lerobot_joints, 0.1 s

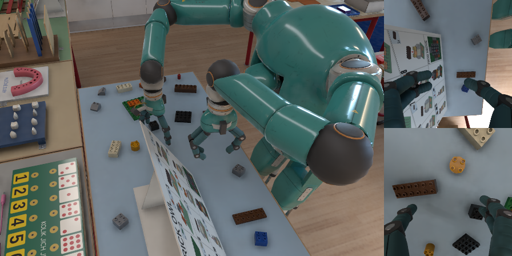R joints 87 54 -80 106 81 -76 139, 447 -133 54, -1 2 -100, 38 -93 -2, 120, tips 0 -69 145, 12 68 146, -12 68 146. L joints 102 71 -74 132 -81 84 -104, 352 161 202, 0 0 -100, -99 13 0, 56, tips 0 37 134, 12 -36 136, -12 -36 136. Torso joints 451. Base. Camera 618 707 804, -26 -71 -65, -95 32 3
{"right_j1.pos": 86.8, "right_j2.pos": 54.2, "right_j3.pos": -79.8, "right_j4.pos": 106.2, "right_j5.pos": 81.4, "right_j6.pos": -76.1, "right_j7.pos": 139.2, "right_grip.pos": 95, "right_thumb_x.pos": 0.0, "right_thumb_y.pos": -69.0, "right_thumb_z.pos": 145.3, "right_index_x.pos": 11.5, "right_index_y.pos": 68.0, "right_index_z.pos": 146.4, "right_middle_x.pos": -11.5, "right_middle_y.pos": 67.9, "right_middle_z.pos": 146.4, "left_j1.pos": 101.7, "left_j2.pos": 71.0, "left_j3.pos": -74.4, "left_j4.pos": 132.0, "left_j5.pos": -81.1, "left_j6.pos": 84.3, "left_j7.pos": -104.0, "left_grip.pos": 44, "left_thumb_x.pos": 0.0, "left_thumb_y.pos": 37.2, "left_thumb_z.pos": 134.5, "left_index_x.pos": 11.5, "left_index_y.pos": -36.0, "left_index_z.pos": 135.8, "left_middle_x.pos": -11.5, "left_middle_y.pos": -36.0, "left_middle_z.pos": 135.8, "t1.pos": 450.5, "forward.pos": 0.0, "left.pos": 0.0, "turn_left.pos": 0.0}

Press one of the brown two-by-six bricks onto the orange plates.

{"right_j1.pos": 88.5, "right_j2.pos": 49.1, "right_j3.pos": -80.4, "right_j4.pos": 105.3, "right_j5.pos": 80.5, "right_j6.pos": -77.4, "right_j7.pos": 141.8, "right_grip.pos": 95, "right_thumb_x.pos": 0.0, "right_thumb_y.pos": -69.0, "right_thumb_z.pos": 146.0, "right_index_x.pos": 11.5, "right_index_y.pos": 68.4, "right_index_z.pos": 146.3, "right_middle_x.pos": -11.5, "right_middle_y.pos": 68.3, "right_middle_z.pos": 146.3, "left_j1.pos": 101.8, "left_j2.pos": 71.1, "left_j3.pos": -74.2, "left_j4.pos": 132.1, "left_j5.pos": -81.0, "left_j6.pos": 84.3, "left_j7.pos": -103.9, "left_grip.pos": 45, "left_thumb_x.pos": 0.0, "left_thumb_y.pos": 37.2, "left_thumb_z.pos": 134.2, "left_index_x.pos": 11.5, "left_index_y.pos": -35.8, "left_index_z.pos": 136.3, "left_middle_x.pos": -11.5, "left_middle_y.pos": -35.8, "left_middle_z.pos": 136.3, "t1.pos": 450.0, "forward.pos": 0.0, "left.pos": 0.0, "turn_left.pos": 0.0}
